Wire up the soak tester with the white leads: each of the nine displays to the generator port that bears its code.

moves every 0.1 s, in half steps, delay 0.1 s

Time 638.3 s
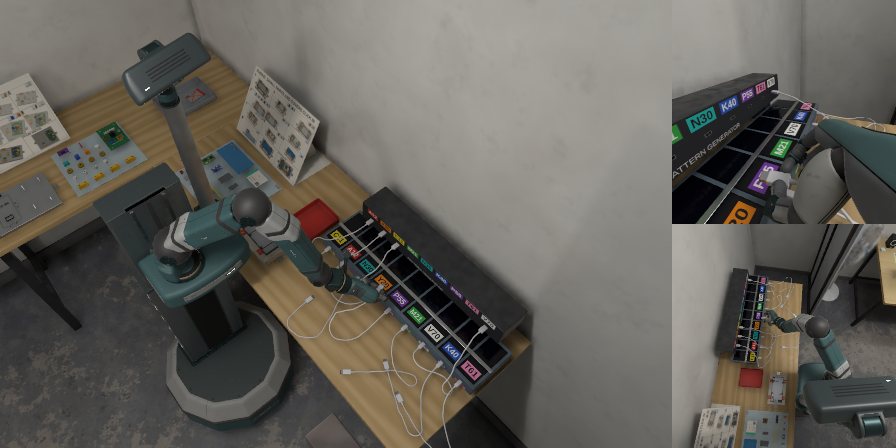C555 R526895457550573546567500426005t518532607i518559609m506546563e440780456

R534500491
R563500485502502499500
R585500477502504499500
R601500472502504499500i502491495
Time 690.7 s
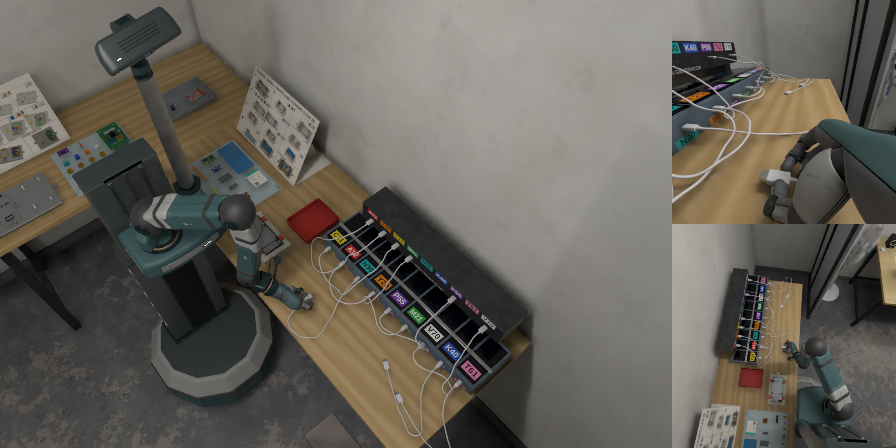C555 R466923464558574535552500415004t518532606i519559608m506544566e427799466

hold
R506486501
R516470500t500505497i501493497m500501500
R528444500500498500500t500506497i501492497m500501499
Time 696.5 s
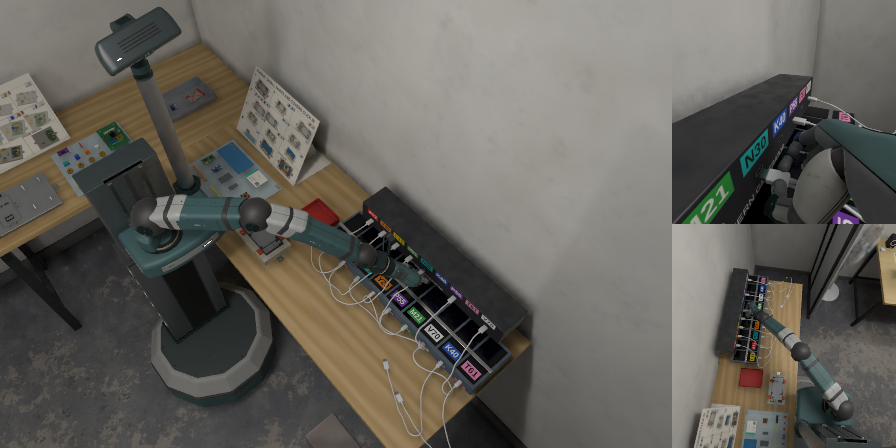C555 R559896470548577543567500426004t519533607i522558609m506546562e435818477

Rm500500501
hold
hold
R500500500
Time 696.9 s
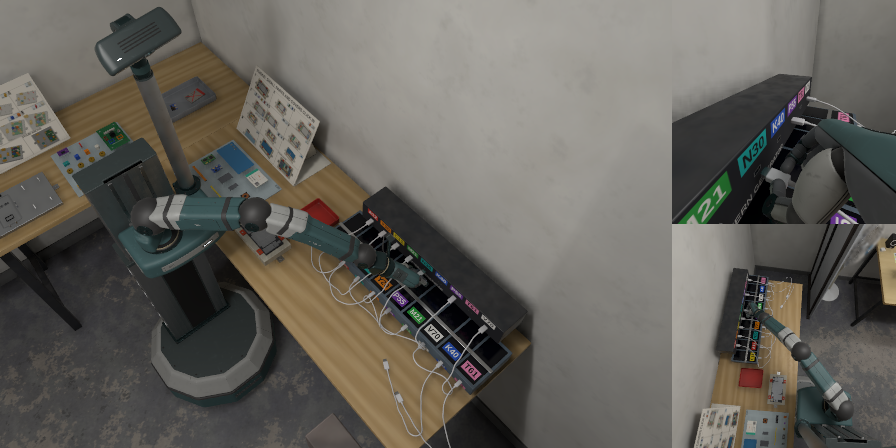C555 R559896470548577543567500426005t520532607i518559608m506546562e435817477

hold
hold
R500500500
hold
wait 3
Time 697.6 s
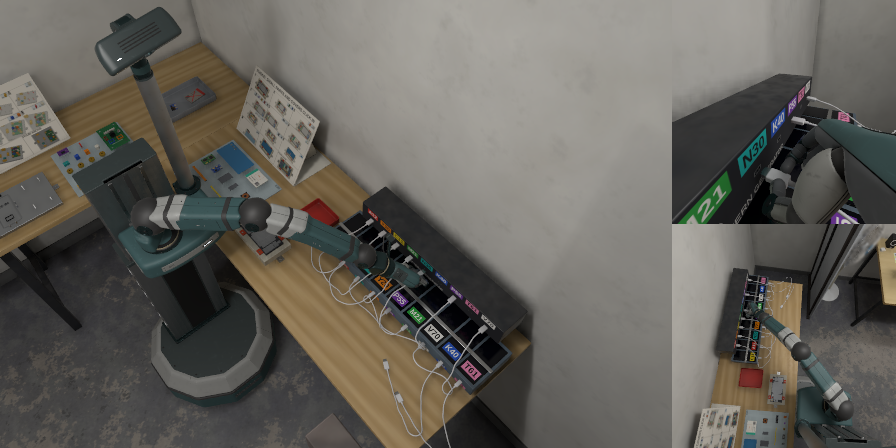C555 R559897470548577543567500426005t520532607i518558608m506546563e435818477

hold
R503502500
R504502502
R505504503
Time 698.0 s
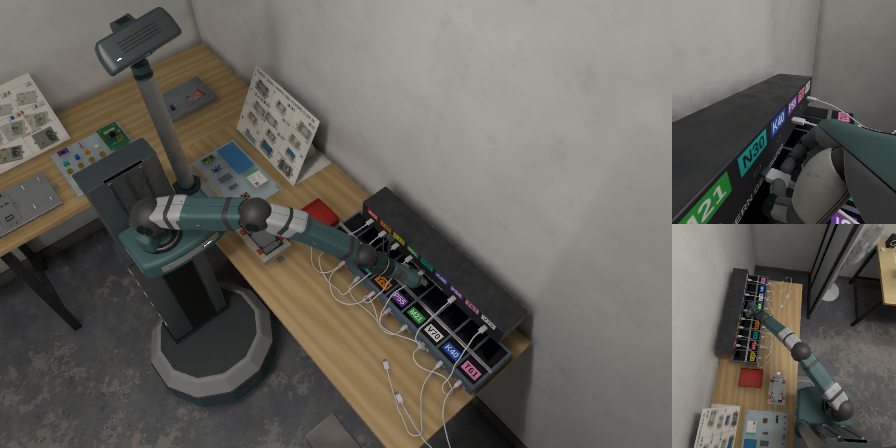C555 R559897470548577543567500426004t520533607i518558608m506546563e435818477

R508500504501500502500
R507502505t499508496
R505502503
hold
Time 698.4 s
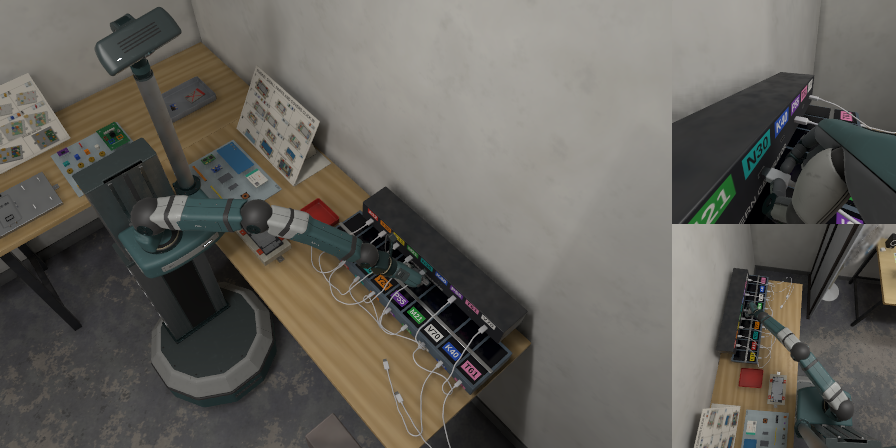C555 R561897471547577543567501426004t520533607i518558608m506546563e436820478

R503500500t500510495i502490494
R503498503t500512494i502488493
R501496504499498498500t501514493i503486492
R503496503t501516491i503485490
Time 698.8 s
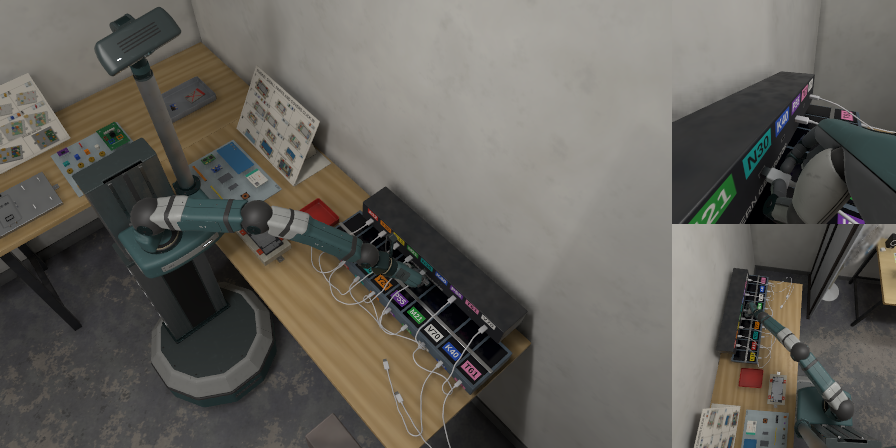C555 R561897471547577543567501426004t519533607i518559608m506546563e436821478

R504500502t501518490i504483489
Rt501518489i504482488
hold
hold
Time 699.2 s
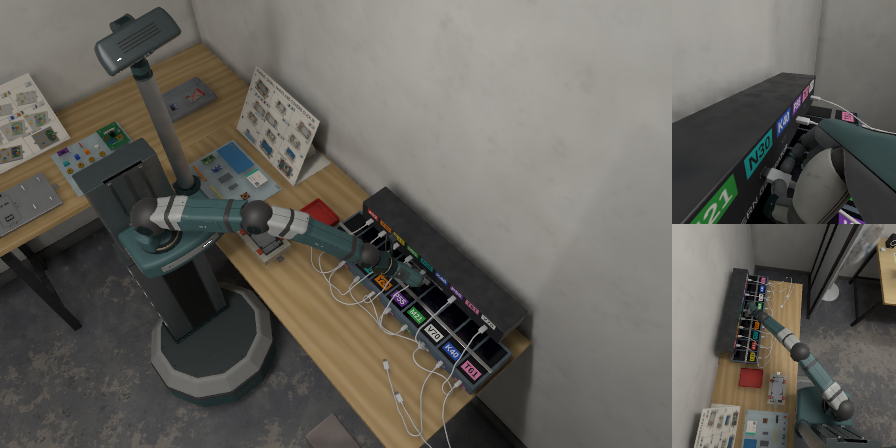C555 R561897471547577543567500426004t518533607i518559608m506546563e436821478

hold
hold
hold
hold
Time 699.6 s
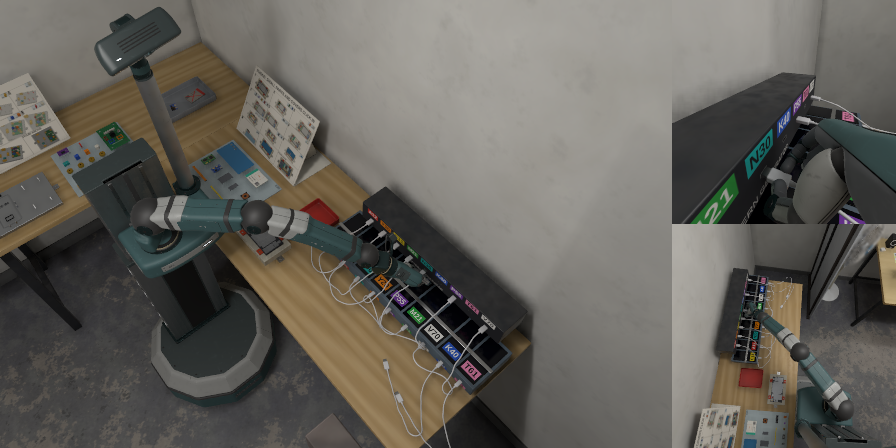C555 R561897471547577543567500426004t518533607i518559608m506546563e436821478

hold
hold
hold
hold
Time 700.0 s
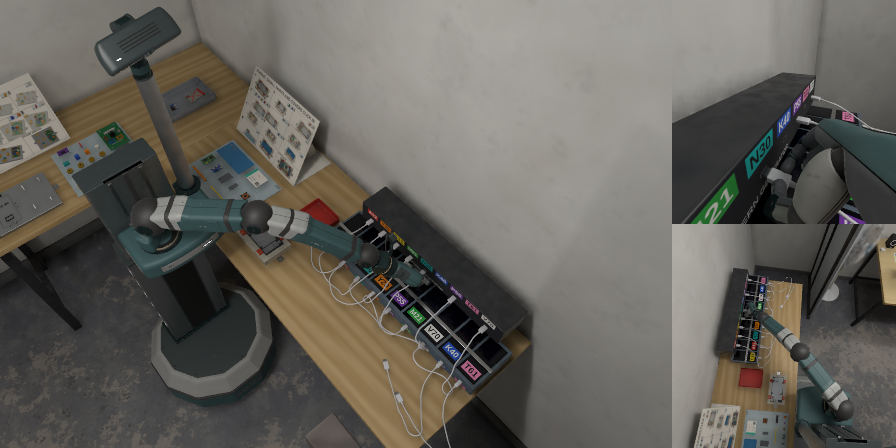C555 R561897471547577543567500426004t518533607i518559608m506546563e436821478

hold
hold
R505498503501500502500
R507496505503502503500
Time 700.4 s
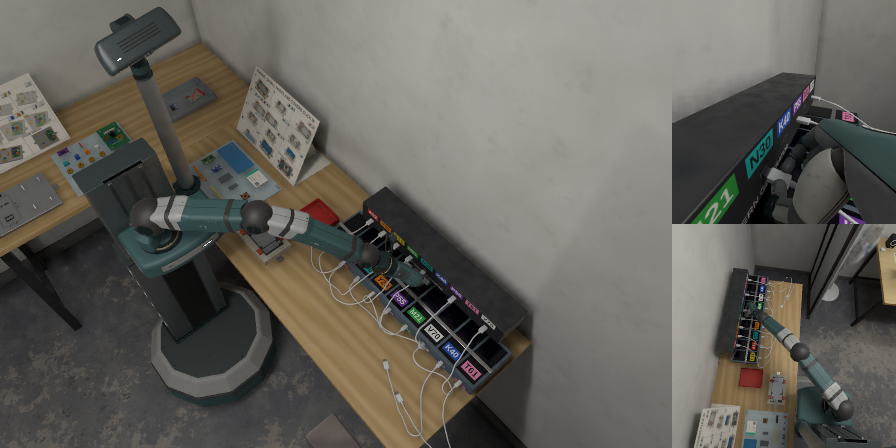C555 R561897471547577543567500426004t518533607i518559608m506546563e436822478

R506496508503502503500
R506496508
R506496508501500502500
hold
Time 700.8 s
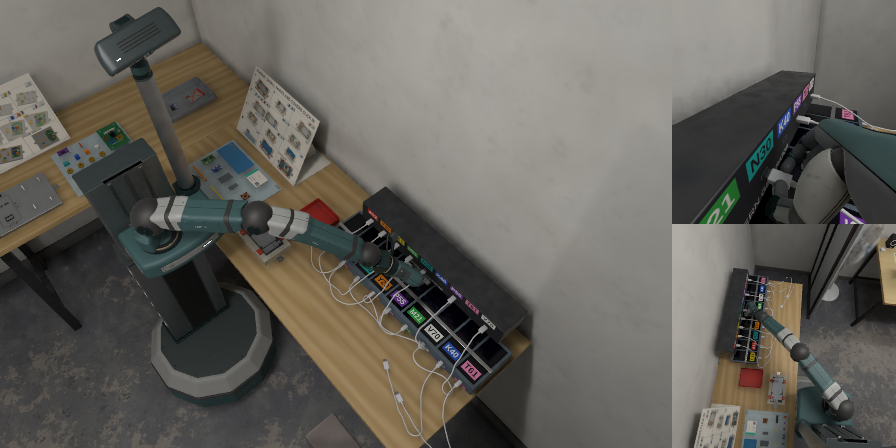C555 R561897471546577544567502426004t517533607i518559608m506546563e436822478

hold
R502498506493494495500
R502498506487490490500
R502498506484488487500
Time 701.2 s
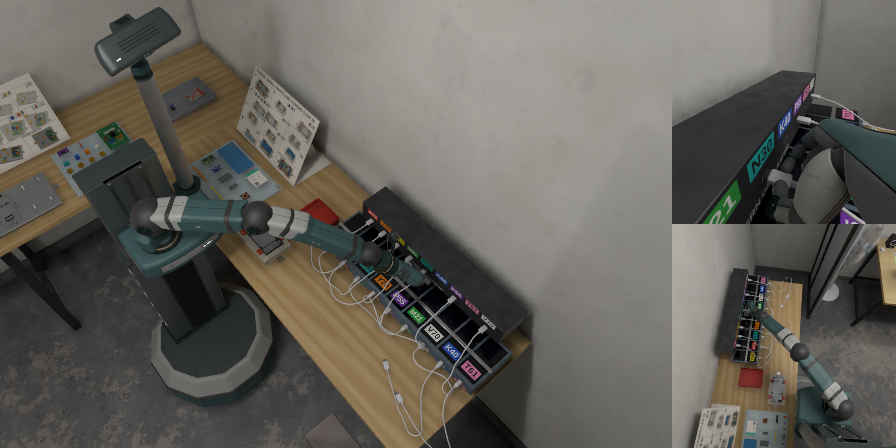C555 R561897471547577543568500427004t517533607i518559608m506546563e436821478

R504500507486490489500
R504500507495496497500
R504498507508504506500
R505496506520512515500
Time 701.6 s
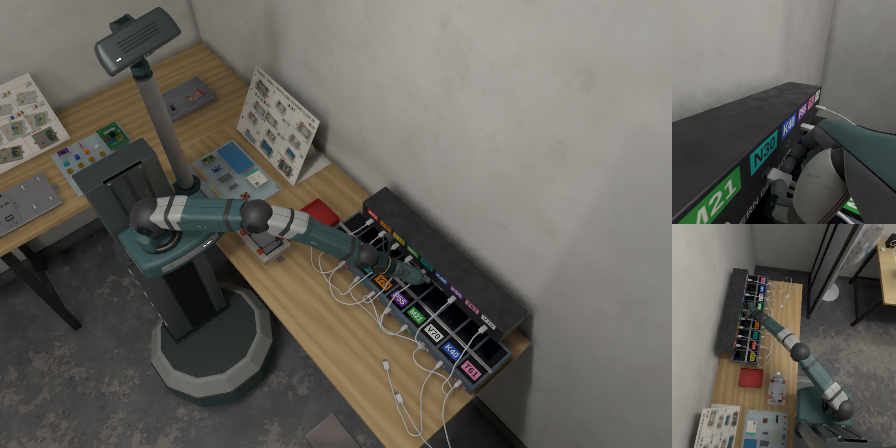C555 R561897471549578540571491430004t518533607i518559608m506546563e436821478

R505496506524516517500
R505498506512508508500
R505500506499498498500
R504500507492494494500
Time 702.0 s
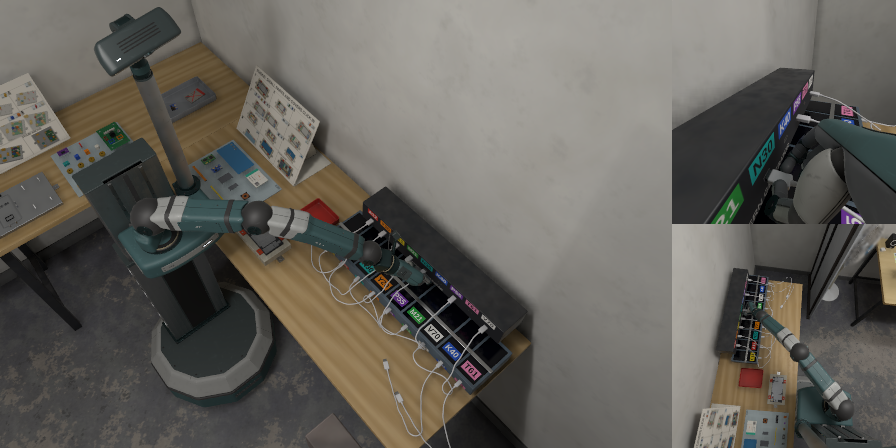C555 R562896472545577545565506424004t517533607i518559608m506546563e436822478

R504500507492492494500
R505500506493494495500
R505500506
hold
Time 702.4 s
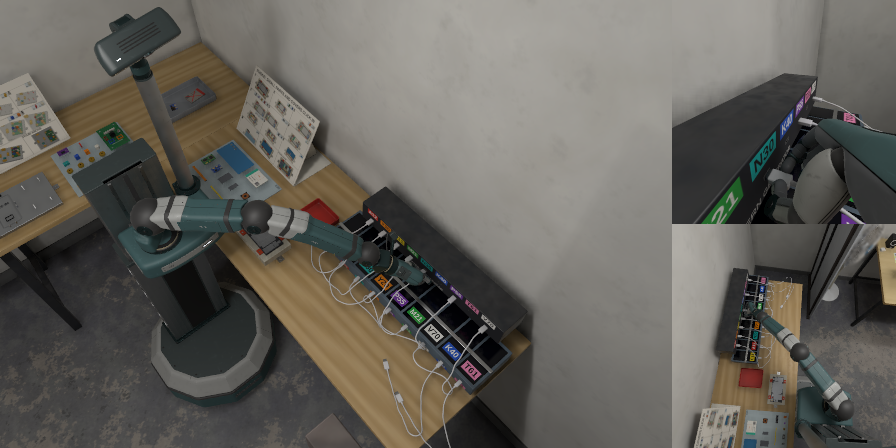C555 R562896472547577543568500427004t518533607i518559608m506546563e436822478

hold
R501500502500500500500
hold
hold
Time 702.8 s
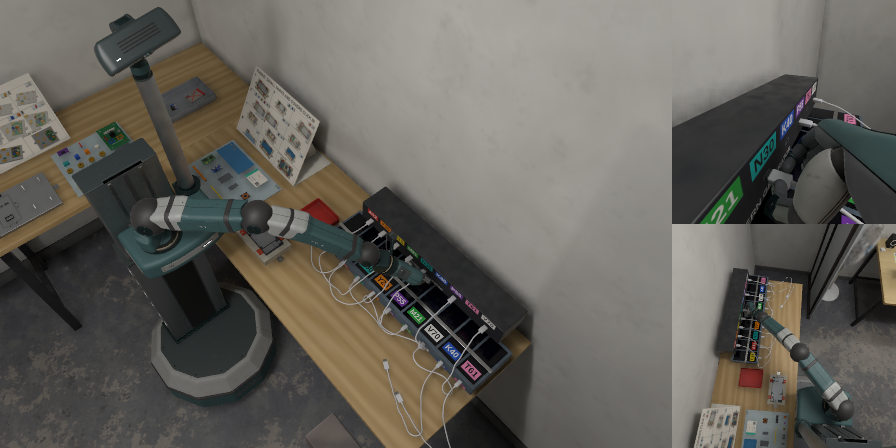C555 R562896472547577543568499427004t518533607i518559608m506546563e436821478

hold
R500500500
hold
hold
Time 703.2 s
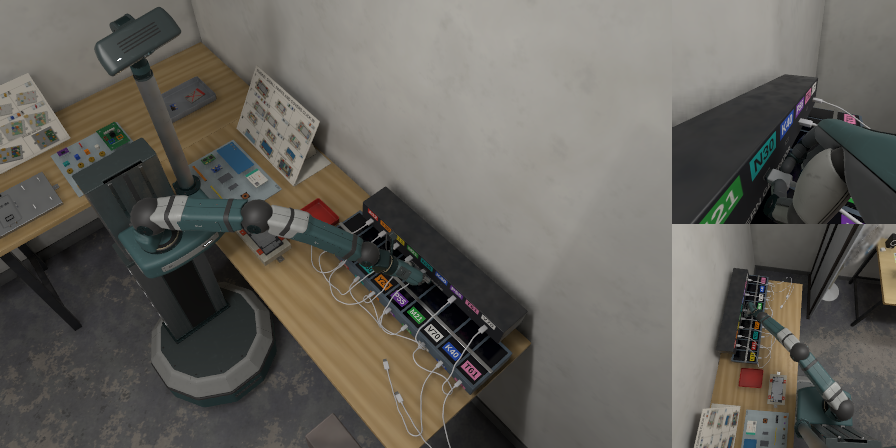C555 R561896472547577543568499427004t518533607i518559608m506546563e436821478

hold
Rt501514493i503487492
Rt500504498i501496498
Rt499498500i499501500
Rt500496501i497503500
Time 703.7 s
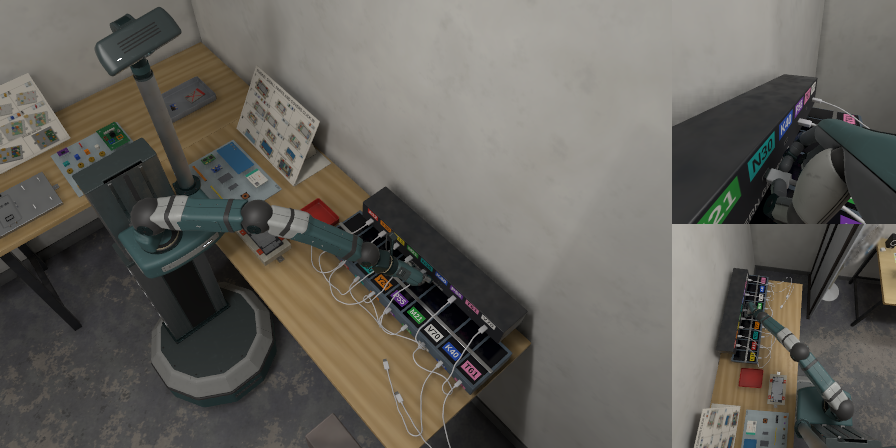C555 R562897471547577543568499427004t518533607i520559608m506546563e436821478

Rt500494501i498506500
Rt500493501i499508499m500499505
Rt499498499i499505499m500498507
Rm500498507
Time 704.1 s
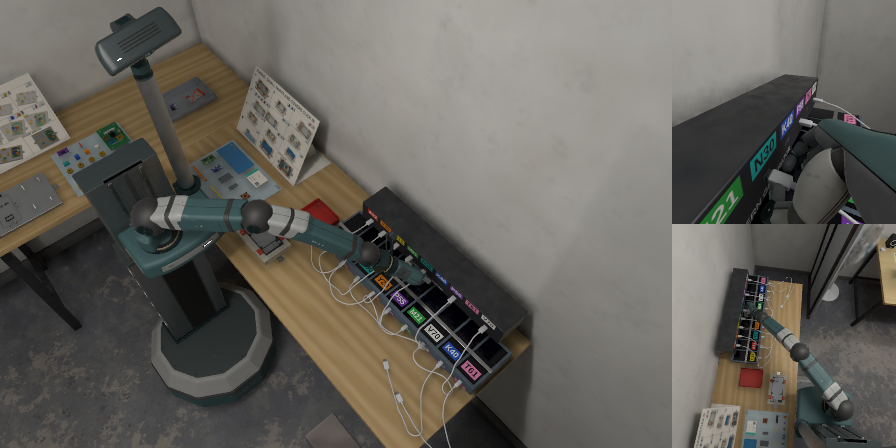C555 R562897472547577543568499427013t518527608i518565608m506545564e436821478

Rm500499507
R500502500
R497504500
R491506495500502500500
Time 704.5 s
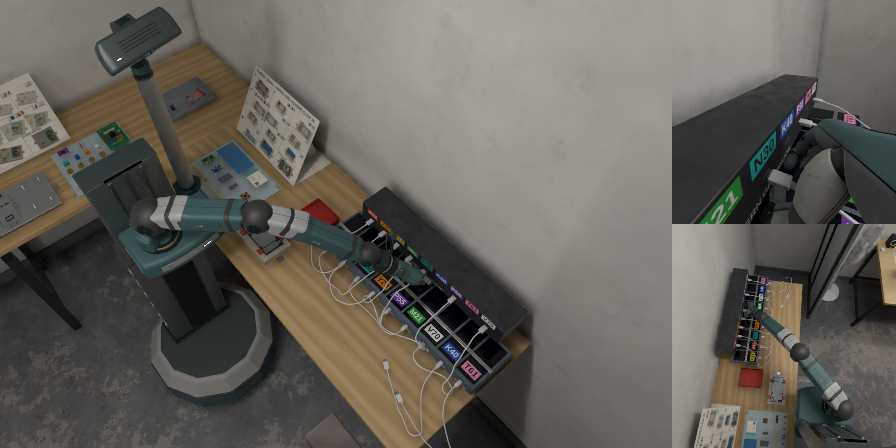C555 R562897472547577543568499427013t517527606i517567608m506543573e436821478

R486508489m500500501
R486506489
R491506492
hold
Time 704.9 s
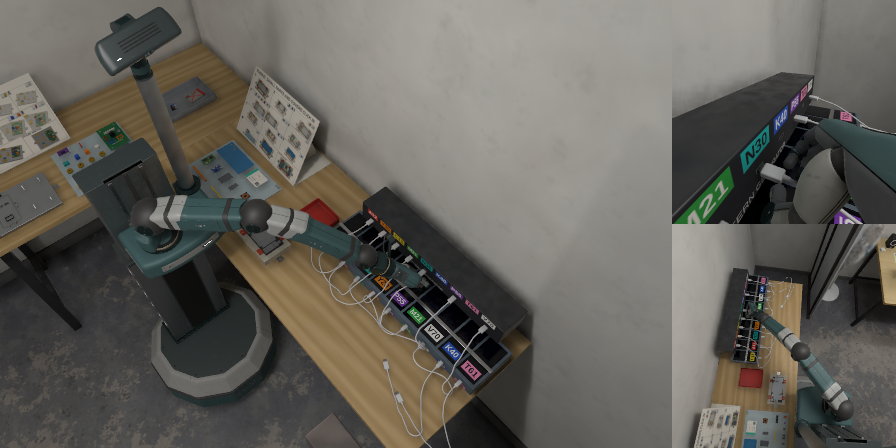C555 R559898470548577543568499426013t517527606i517567608m506543574e435819478

R497502497
hold
hold
hold
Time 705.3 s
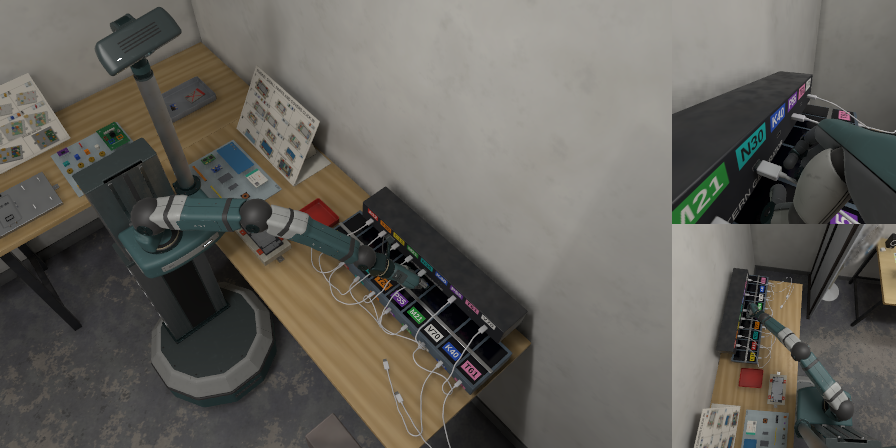C555 R559899470547577542567499426013t517527606i517567608m506543574e435819477

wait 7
R500496497t500505500i500495500
R502496496
hold
Ri500495500
R500498500i500495500
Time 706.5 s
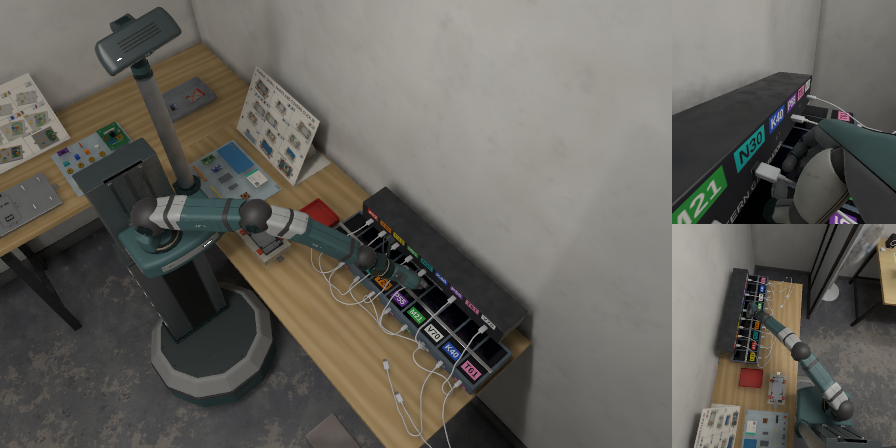C555 R559898469547577542567499426006t517532607i518563608m506543574e435819477

Rt500501500i500495500
Rt501503500i501495500
Ri501495500
Rt501503498i501496498
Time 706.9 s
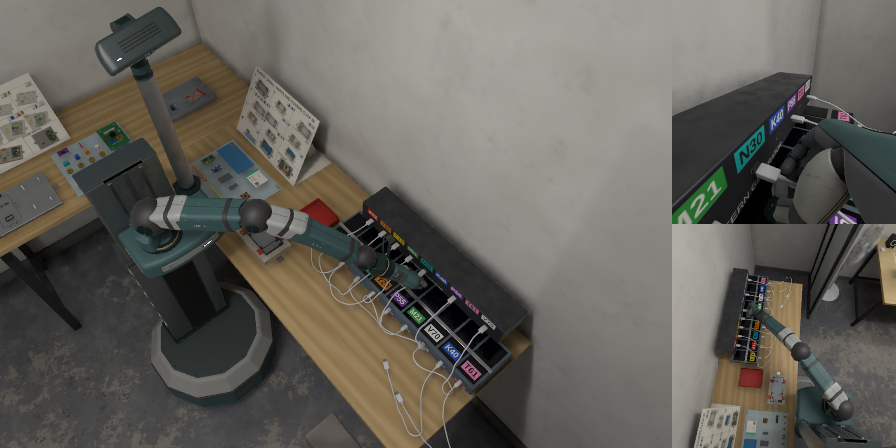C555 R559898469547577542567499426003t517533607i518558609m506543574e435819477

Rt501511494i502490493m500500497
Rt502518489i503484488
Rt502519488i503483487m500500497
Rt503520488i504481487m500500497
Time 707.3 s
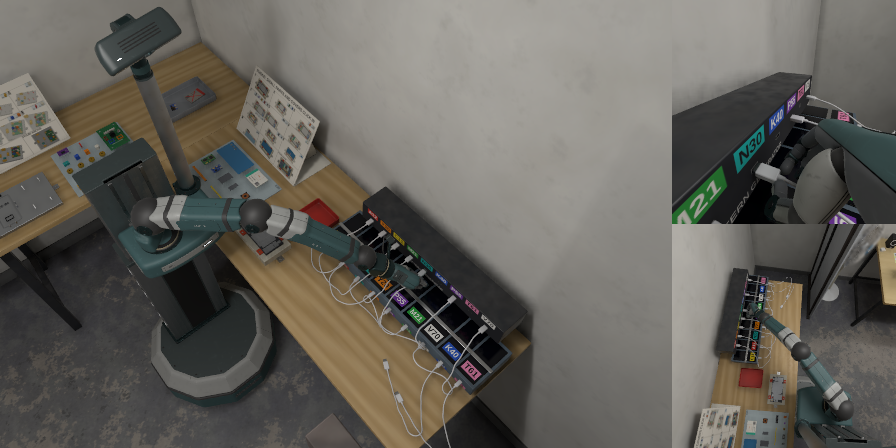C555 R559898469548577542567499426003t518533607i519558609m506543572e435819477

Rt502520488m500500497
R500500500500500500500m500500497
Rm500500497
hold
R500500500m500500497
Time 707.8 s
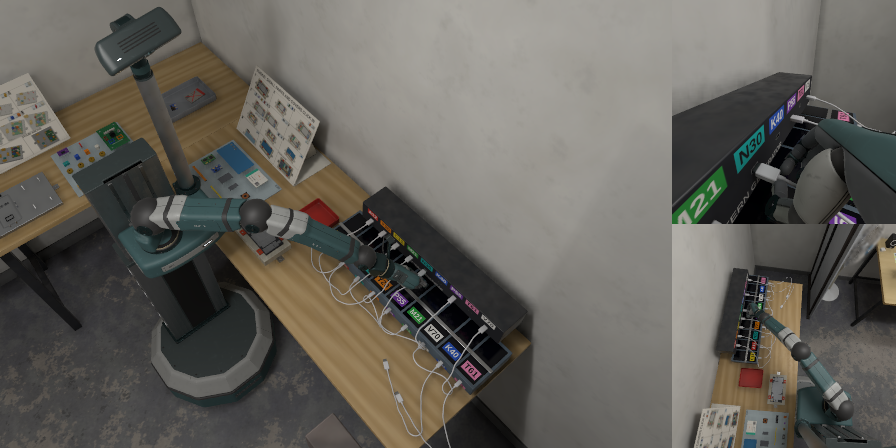C555 R559898469548577542567499426002t517533607i518558609m506543567e435819477

R501498502
R502498506
R505498509m500501498
R509498511
R510496512500498500500
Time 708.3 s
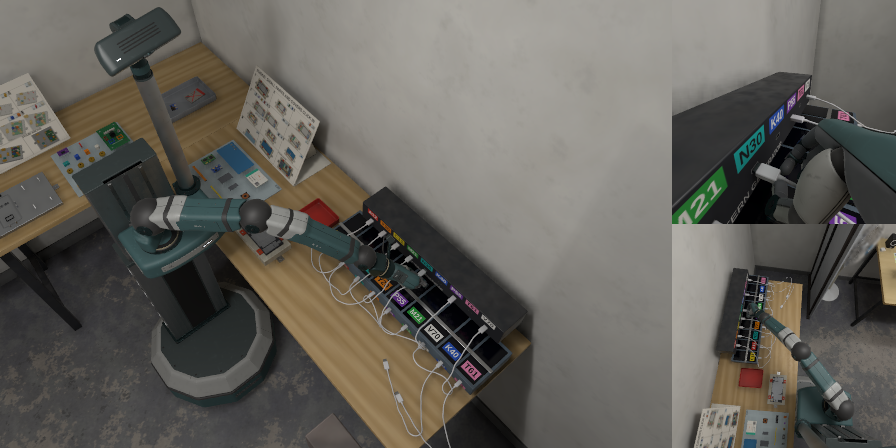C555 R559898469547577542567499426003t517533607i518558609m506544564e435819477

R513496515
R512498518
R510500515
hold
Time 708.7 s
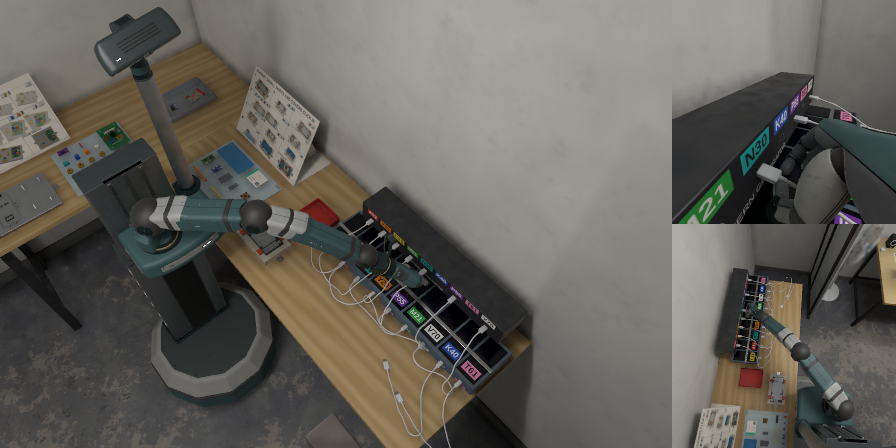C555 R560898471547577543568500426003t516533607i518558609m506544563e435820478

hold
hold
R506500508t502511495i502489494
R504500505t501500500i500499500
R500500503t501497500i500502500
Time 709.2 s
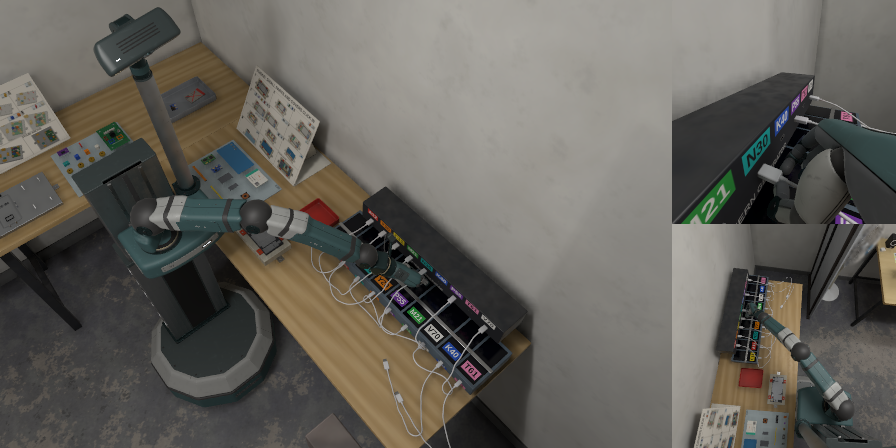C555 R560897471547577543568500426003t515533607i518558609m506544563e436820478

R497502500t501495501i500504500
R496502495500500500500t500493501i499507499m500499503
R497502497t501498500m500500506
R499500496m500500506
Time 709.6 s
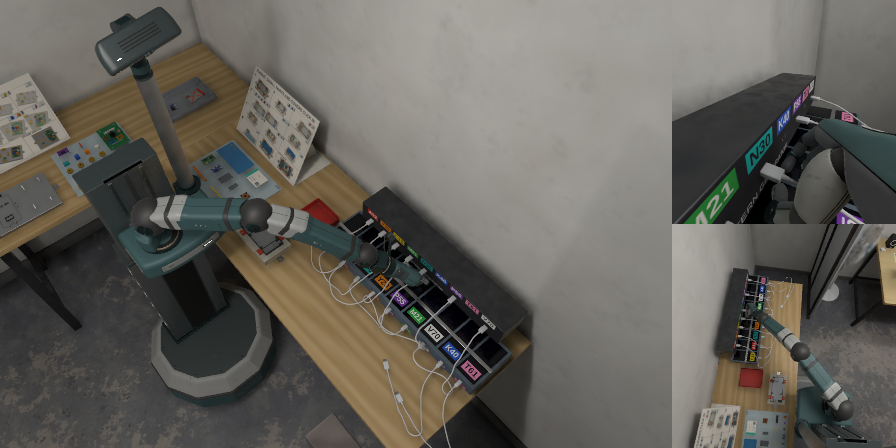C555 R560897471547577543568499427010t516529608i518563609m506544564e435819478

Rt502502499i500500499m500500506
Rm500500505
Ri500498500m500500504
R500500503t500495500i500504500
